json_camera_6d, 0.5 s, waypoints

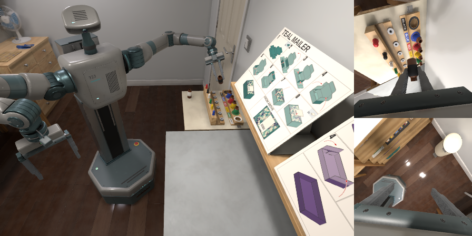R -454 180 734, 0 75 66, -73 46 -51, 128. L 296 -270 1306, 28 96 2, 94 -27 -22, 32. Base. Camera 856, 0 -75 -66
{"right": {"position": [-0.454, 0.180, 0.734], "rotation": [0.684, 0.483, -0.546, -0.729, 0.456, -0.510], "gripper": 0.128}, "left": {"position": [0.296, -0.270, 1.306], "rotation": [0.209, -0.085, 0.974, 0.937, -0.266, -0.224], "gripper": 0.032}, "base": [0.000, 0.000, 0.000]}

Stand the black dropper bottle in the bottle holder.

{"right": {"position": [-0.454, 0.180, 0.734], "rotation": [0.684, 0.483, -0.547, -0.729, 0.456, -0.510], "gripper": 0.128}, "left": {"position": [0.373, -0.270, 1.395], "rotation": [-0.179, 0.337, 0.924, 0.882, -0.361, 0.302], "gripper": 0.022}, "base": [0.000, 0.000, 0.000]}
